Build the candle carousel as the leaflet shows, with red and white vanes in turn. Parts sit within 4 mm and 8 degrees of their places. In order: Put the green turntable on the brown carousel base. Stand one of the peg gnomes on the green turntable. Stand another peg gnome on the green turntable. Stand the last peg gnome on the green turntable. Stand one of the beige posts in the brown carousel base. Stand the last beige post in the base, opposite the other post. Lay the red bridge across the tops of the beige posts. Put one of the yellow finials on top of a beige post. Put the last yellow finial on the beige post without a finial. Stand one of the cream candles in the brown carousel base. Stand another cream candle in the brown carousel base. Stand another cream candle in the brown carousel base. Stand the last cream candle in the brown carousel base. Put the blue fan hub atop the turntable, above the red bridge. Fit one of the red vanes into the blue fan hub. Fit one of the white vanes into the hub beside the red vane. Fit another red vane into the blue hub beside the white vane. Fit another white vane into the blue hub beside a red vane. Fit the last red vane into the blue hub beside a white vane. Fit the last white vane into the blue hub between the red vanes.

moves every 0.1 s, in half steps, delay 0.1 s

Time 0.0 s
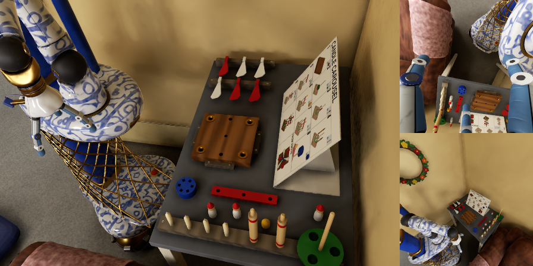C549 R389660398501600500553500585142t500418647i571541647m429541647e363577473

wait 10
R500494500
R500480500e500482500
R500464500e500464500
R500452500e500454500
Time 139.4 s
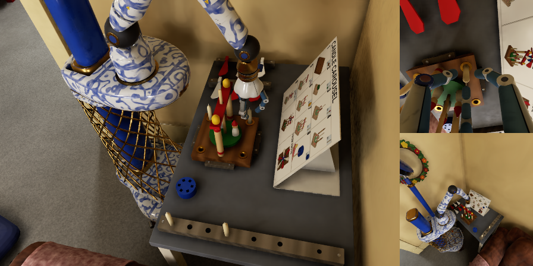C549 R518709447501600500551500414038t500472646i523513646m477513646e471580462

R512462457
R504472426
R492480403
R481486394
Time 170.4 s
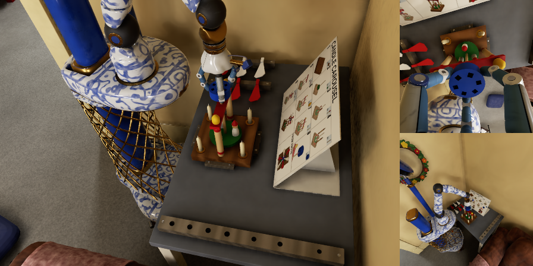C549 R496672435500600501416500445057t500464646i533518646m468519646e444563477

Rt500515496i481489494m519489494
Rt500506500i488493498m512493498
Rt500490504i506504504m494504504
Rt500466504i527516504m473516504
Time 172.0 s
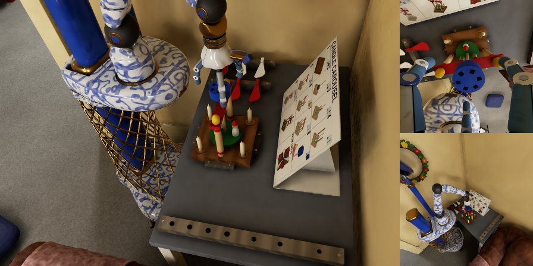C549 R497668436500600501418500443127t500429647i562536647m439536647e443563477

R533490555498456498500t500506500i490495500m510494500
R531502563498446498500t500505500i490495500m510494500
R526512566500440498500t500506500i491494500m510494500
R522518566500440498500t500507500i490494500m510494500
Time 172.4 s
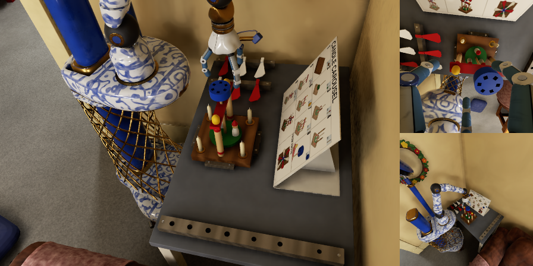C549 R503666448501600499442500419104t500437647i551530647m450529647e441562480

R515526565500440498500t500508500i490494500m510494500
R509530565500440496500t500508500i490494500m510494500
R503534562500440496500t500508500i490494500m510494500
R501536560500440496500t500508500i490494500m510494500
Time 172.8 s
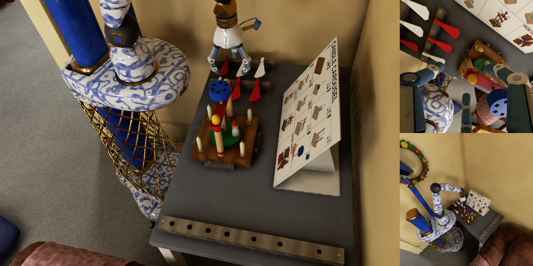C549 R506672462503600499482500402080t500446647i540523647m462522647e442562482

R497540560502440498500t500508500i494497500m505497500
R497542560502440498500t500511500i495497500m505497500
R495544556502440496500t500512500i496498500
R495546556502440496500t500502499i498499499
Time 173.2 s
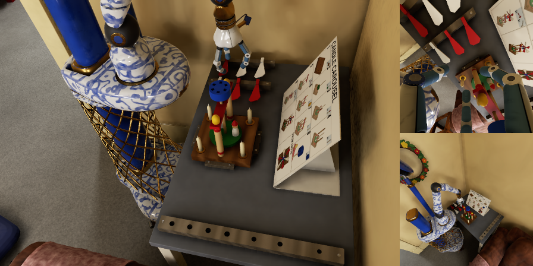C549 R506681474505600501526500403061t500457647i532518647m469518647e444563484

R498546552502440496500t500504499i492495498m507496498
R500548552502440498500t500503500i499499500m500500499
R502552550504440498500t500504499i497498499m503498499
R508552549504440498500t500510498i491495497m509495497
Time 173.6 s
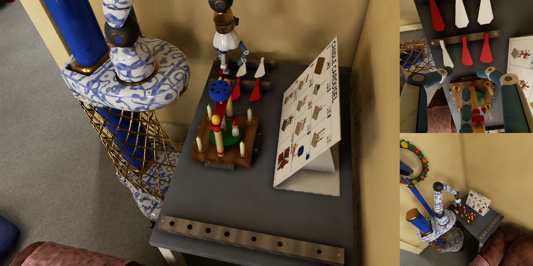C549 R506691486505600504565500424050t500463647i527516646m473515646e450565484

R514554543504440498500t500501500i501501500m498501501
R521554540504442498500t500501501i504502501
R527556532504448498500m493504502
R530556527502456498500i504502501
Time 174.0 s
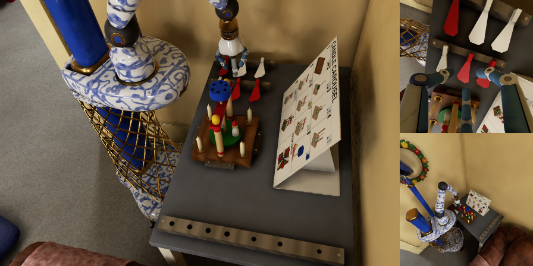C549 R509702495503600508591501458048t500466646i527515646m473516646e462570483

R523554516502472498500
R511546507502488498500
R504526502
R500508500
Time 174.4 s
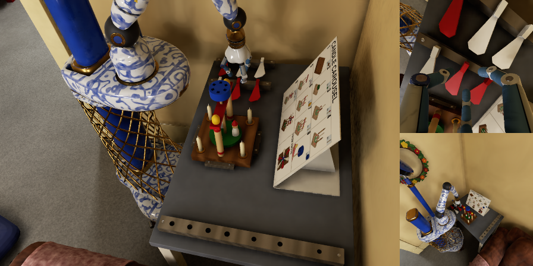C549 R513713498502599510597500475051t500466647i529517646m471517647e474578482

hold
hold
hold
R498516502500502498500t500505500i496498500m504498500
R498532502500502496500
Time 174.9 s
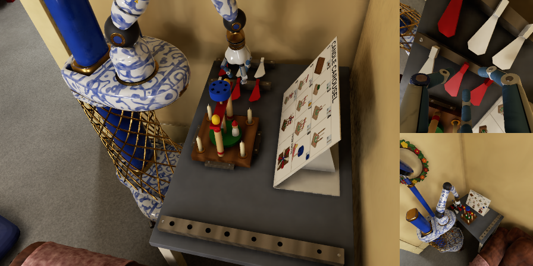C549 R513713498503599510597500474051t500466647i529517646m471517647e475579482

R498538502t500505500i496498500m504498500
R498532500t500505500i496498500m504498500
R500520500t500505500i496498500m504498500
Rt500505500i496498500m504498500
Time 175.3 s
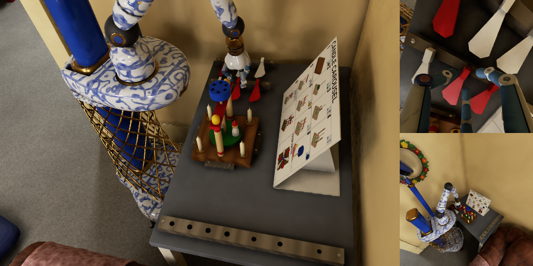C549 R513720498504599510596499473041t500472647i525514646m475515647e480583482

Rt500505500i496498500m504497500
Rt500505500i496498500m504497500
Rt500505500i496498500m504497500
Rt500505500i496498500m504498500
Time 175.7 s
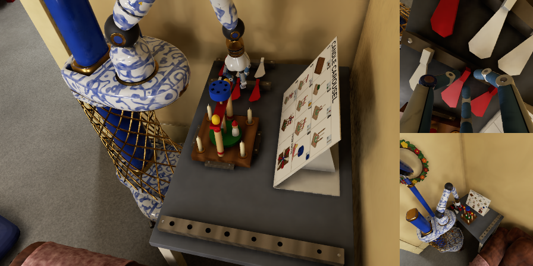C549 R513721498504599510596498473030t500479647i521512646m480512647e480584482

Rt500505500i496498500m504498500
Rt500499500i496497500m504497500
Ri496497500m504497500
Ri496497500m505497499
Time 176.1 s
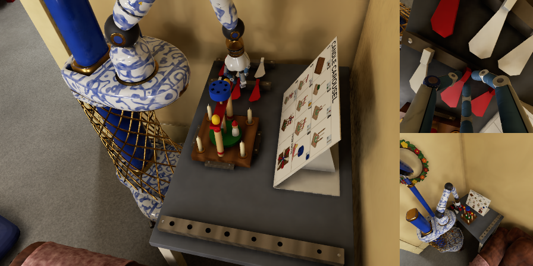C549 R513721498504599510596498473021t500482647i516510647m484510647e480584482

Ri496498500m505497500
Ri496498500m505497500
Rt500501500i495497500m504497500
Rm505496500
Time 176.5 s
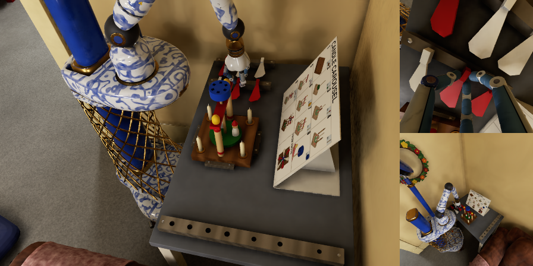C549 R513721498504599510596498473016t500480647i512507647m489508647e480584482

Ri495497500m505496500
Ri495497499m505496499
Ri495497499m505496499
R498498500t500509496i491494494m509494494
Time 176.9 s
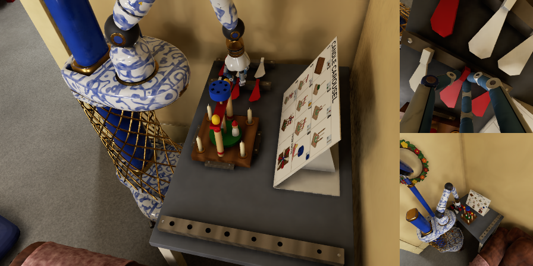C549 R513721498504599510596498473010t500479647i508505647m493505648e480584482

R498492500t500516493i483490488m517489487
R498484498t500522489i477486481m524485480
R500474498
R500470498
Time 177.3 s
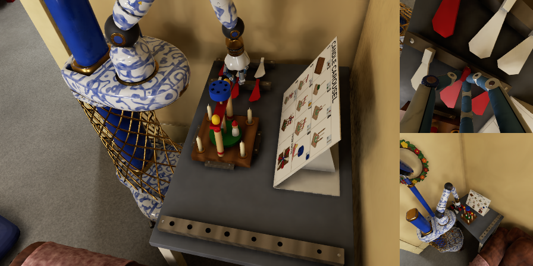C549 R513720498504599510596498473005t500481647i506504646m495504646e479583482

R500480498
R500492500
hold
hold
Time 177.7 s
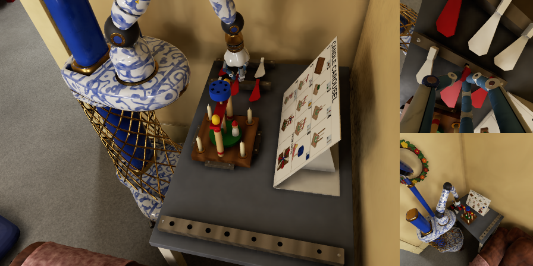C549 R513716498505599510596498473005t500481647i506504646m495503646e476580482

R495470490498500500500
R490440479
R485412469498498502500
R483400462
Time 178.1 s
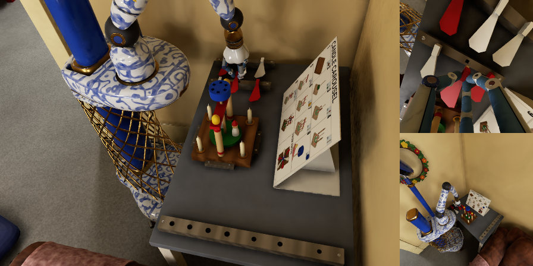C549 R512710496505599509596498473005t500481647i506504646m495503646e471576481

R483394460498498504500
R481392458496496504500
R482394454496496506500
R482396448497496506500
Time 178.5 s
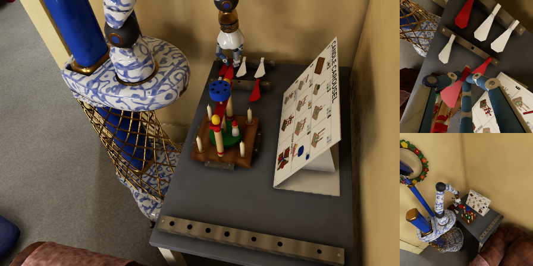C549 R508688488503600507597499475005t500481647i506504646m495503646e451565480

R481404438497496506500
R480414428496498504500
R481428414496498504500
R482440400496496506500
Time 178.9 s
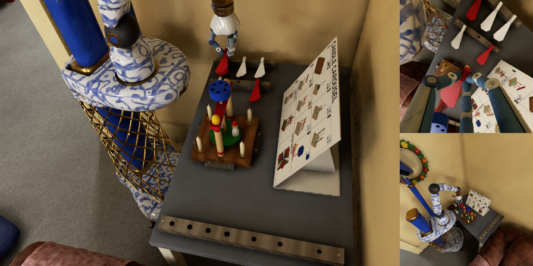C549 R504668475501600505598501478005t500481647i506504646m495503646e436561483

R483458392
R484470386496496504500
R482480384496498504500
R484486384
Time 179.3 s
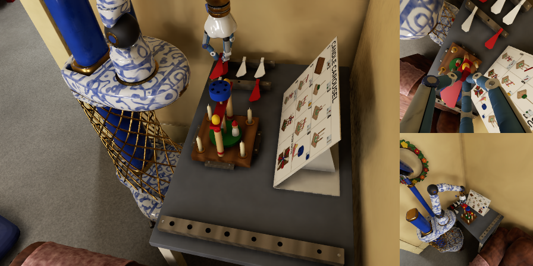C549 R500658454498600503598502480005t500481647i506504646m496503646e434561481

R483494388
R484500400
R488512431
R493522461
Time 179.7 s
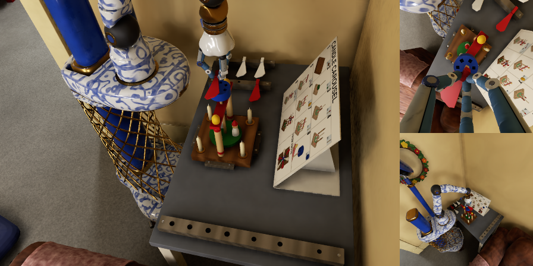C549 R496656431497600503598503481005t500481647i506504646m496503646e438562474

R497516486
hold
hold
hold
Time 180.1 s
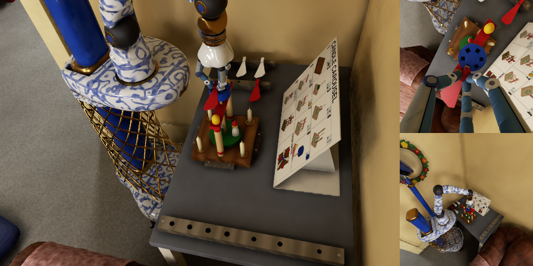C549 R495659426497600502598503480005t500481647i506504646m496503646e440563471

hold
hold
R500500500
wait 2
R500502500
R502504500
R502506498
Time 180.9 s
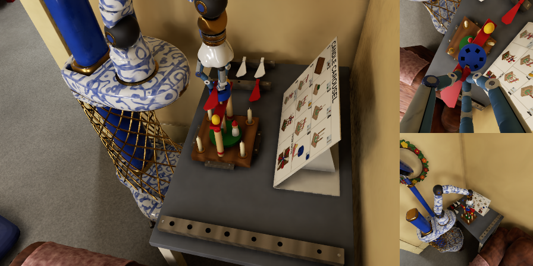C549 R495659426497600502598503480005t500481647i506504646m496503646e440563471

R500508498
R500510500
R500512500
R500512500500498500500
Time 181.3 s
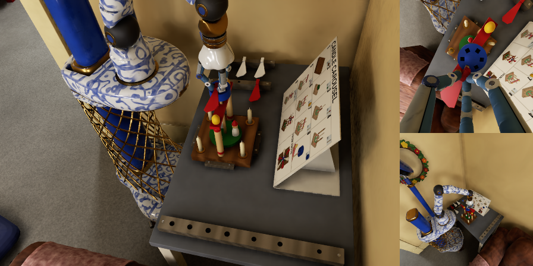C549 R496661426497600502598503480005t500481647i506504646m496503646e441563471

R500512500
R500512500
R500510500
hold
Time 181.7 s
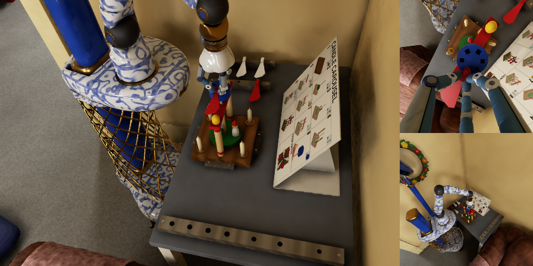C549 R496664426497600502598503481005t500481647i506504646m496503646e442564470

hold
Rt500513494i485491489m516490488
Rt500492499i503501501m496501501
Rt500494498
Rt500494497
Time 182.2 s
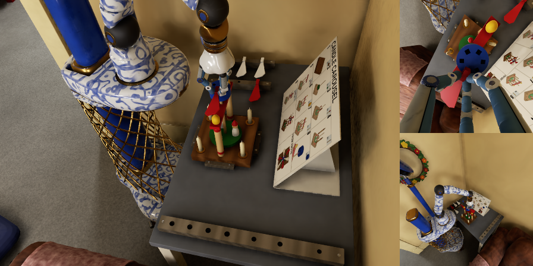C549 R496664426497600502598503481007t500480647i507504646m495504646e442564470

Rt500491499
Rt500495501m499501500
Rt500498502
hold
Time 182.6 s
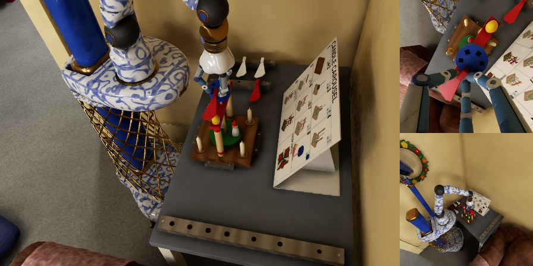C549 R496664426497600502598503481017t500470645i509505647m492504647e442564470

hold
hold
hold
R500482502t500504501i513508500m487508500
R499464506t500498501i518511500m482510500
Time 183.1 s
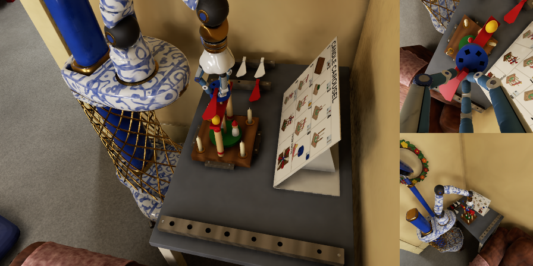C549 R496664426497600502598503481016t500471646i509505647m491505647e442564470

R502466526t500494500i519511500m481511500
R506480549
R508496577502502500500
R508508597
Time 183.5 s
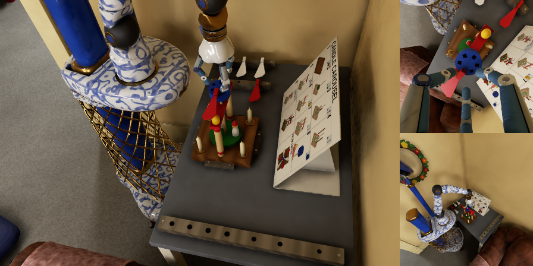C549 R496659431497600502598503481047t500467647i527515647m473515647e438562474

R505520603504502498500
R503530605504504498500
R500542598504504498500
R498552594504502498500
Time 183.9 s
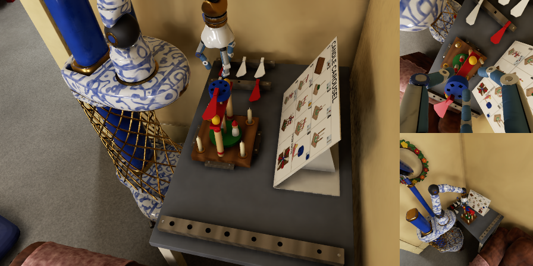C549 R498662452498600503598503479052t500466646i529517647m471517647e434561480

R499560588506502497500
R497564584506504497500
R495570580
R493574578504502498500
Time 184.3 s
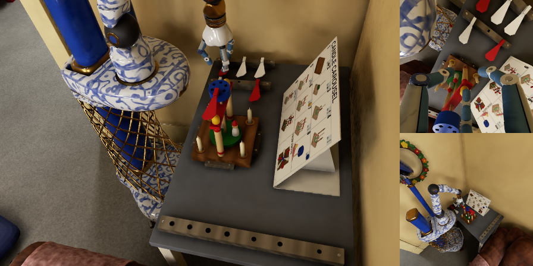C549 R497675471500600506597502477052t500466646i529517647m471517647e436561482

R496576576504504496500
R494578574504504496500
R494578572504502496500
R494580570
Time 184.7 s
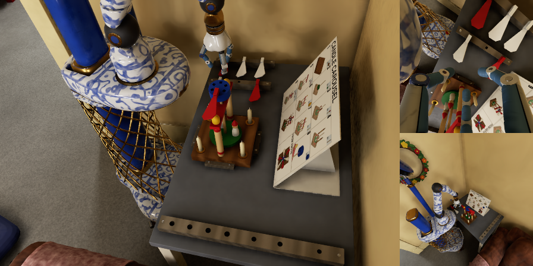C549 R496691487501600508597501475052t500466646i529517647m471517647e446564481

R495580564
R495574554502500498500
R497560536
R497544516
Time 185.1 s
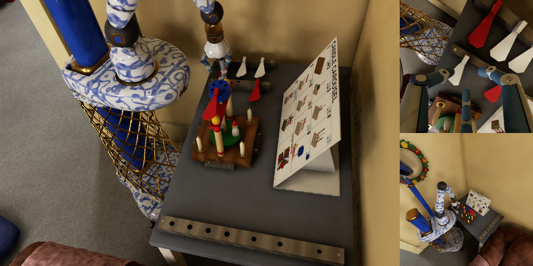C549 R495707500502600509597501474052t500466646i529517647m471517647e463570484

R500524504
hold
hold
hold
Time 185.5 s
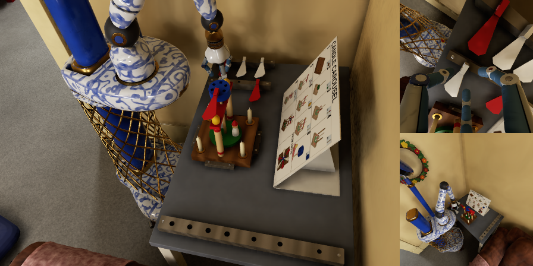C549 R495713503502599510597500474052t500466646i529517647m471517647e469574486

hold
R500516500500502500500t500505500i495497499m505497499
R500532500500502498500
R500538500i495497500m505497500
R500532500t500505500i496498500m504498500
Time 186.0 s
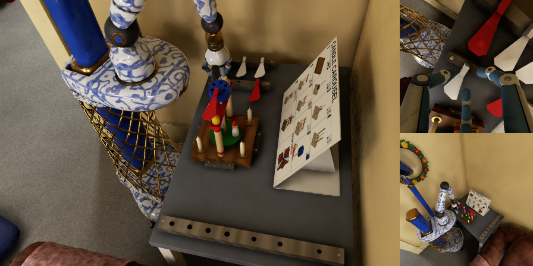C549 R495717503503599510596500474045t500469646i526515646m474515646e472577486

R500520500t500505500i496498500m504498500
Ri496498500m504497500
Rt500505500i496498500m504498500
Rt500505500i496498500m504498500
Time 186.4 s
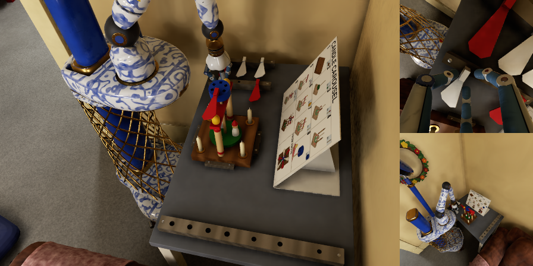C549 R495721503503599510596499473034t500475646i522513646m478513646e476580487

Ri496498500m504498500
Rt500505500i496498500m504498500
Rt500505500i496498500m504497500
Rt500502500i496497500m504497500
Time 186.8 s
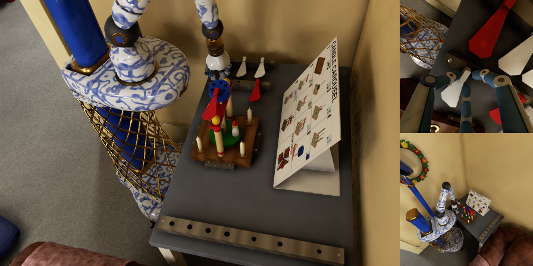C549 R495721503503599510596499473025t500480646i517510647m482510647e476580487

Rt500499500i496497500m504497500
Ri496497500m505497500
Ri496498500m505497500
Ri495498500m505496500
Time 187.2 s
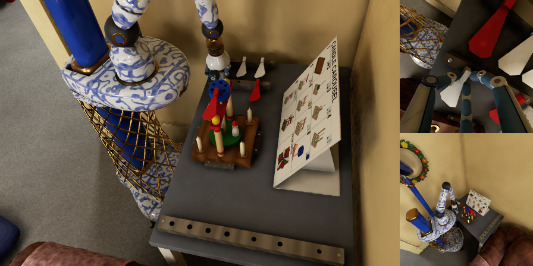C549 R495721503503599510596499474018t500480647i513507647m486508647e476580487

Ri495497500m505496499
Ri495497500m506496499
Ri495497499m506496499
Rt500502499i498498499m502498499
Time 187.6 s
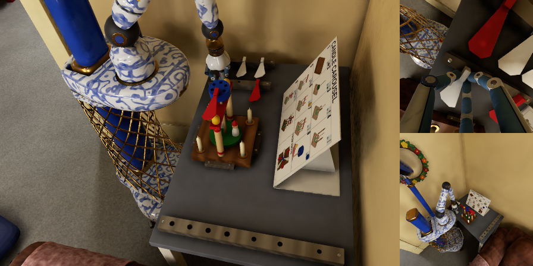C549 R495721503503599510596499473011t500479647i508505647m492506647e476580487

Rt500509496i490494493m509494493
R500498500t500517493i482489487m517489487
R500492500t500521490i477486482m522486482
R500484498
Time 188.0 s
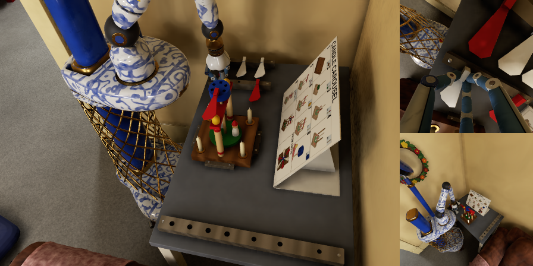C549 R495721503503599510596499474006t500481646i506504646m495504646e476580487

R498474498
R498472498
R500480498
hold
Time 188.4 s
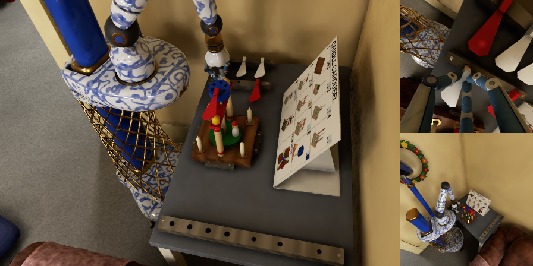C549 R495717502504599510596499474005t500481646i506504646m495504645e472576486

hold
hold
R499472488
R500442474500498500500
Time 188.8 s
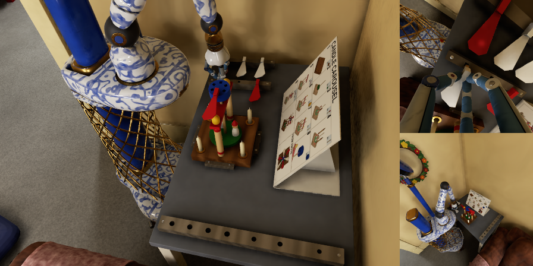C549 R495716502503599510596499474005t500481646i506504646m495504645e471576486

R501414462500484498500
R502402454498470498500
R502396452496460498500
R502394450496454498500
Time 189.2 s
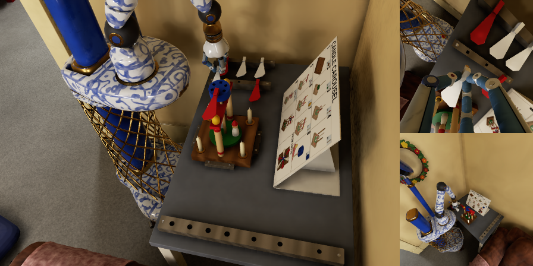C549 R495700495504599510599498484005t500481646i506504646m495504645e454566481

R504396448496452498500
R507398446496452498500
R507402440496454498500
R508408432496454498500
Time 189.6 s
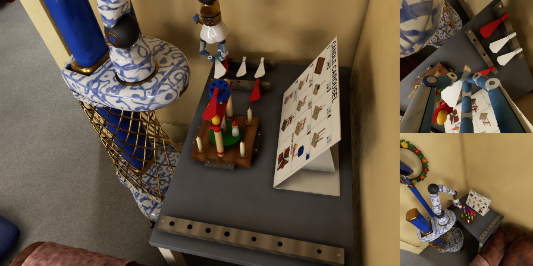C549 R496678484504600508598495517005t500481646i506504646m495504645e434560484

R513422417498452498500
R518442403498452496500
R519464393498452496500
R518476387498454496500
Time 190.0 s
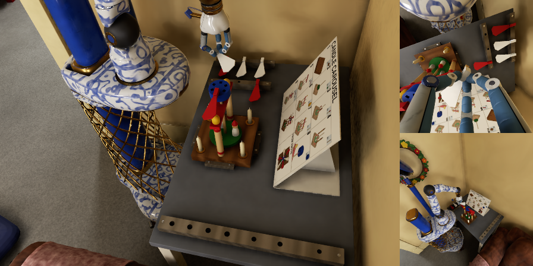C549 R498662468504600508587493549005t500481646i506504646m495504645e428560485

R516484383498466498500
R514488385498478498500
R511494391
R510498401
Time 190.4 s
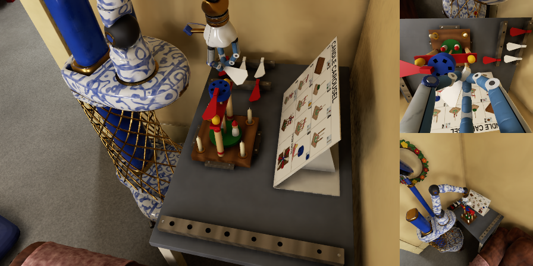C549 R501658444504600509571491569005t500481646i506504646m495504645e435561476

R506510430498500500500
R503518462
R501514486
hold
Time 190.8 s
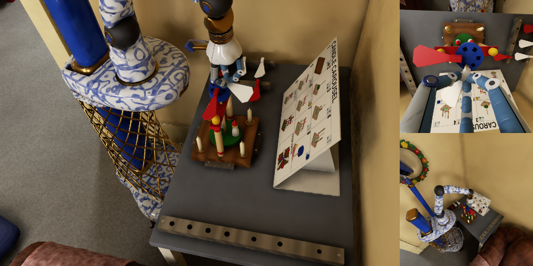C549 R503659429504600508570491571005t500481646i506504646m495504645e441564468

hold
hold
hold
hold
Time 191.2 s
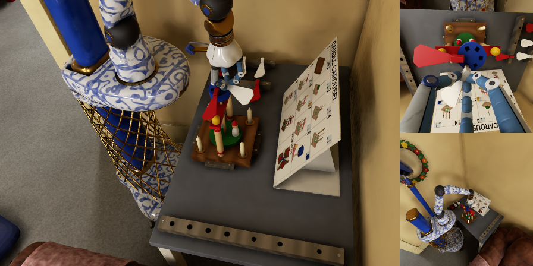C549 R503660428504600508570491570005t500481646i506504646m495504645e441564468

hold
R500500500500502500500
R498502498500506500500
R496506498500508500500
R498508500
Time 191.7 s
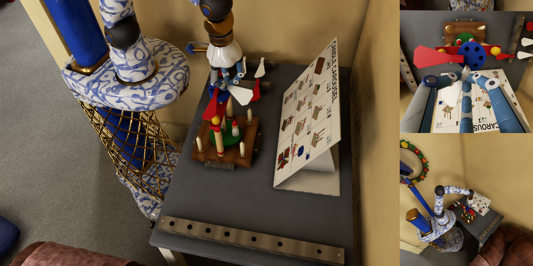C549 R503660428504600508572492569005t500481646i506504646m495504645e441564468

R500510502
R500512502
R500512500
R500512500
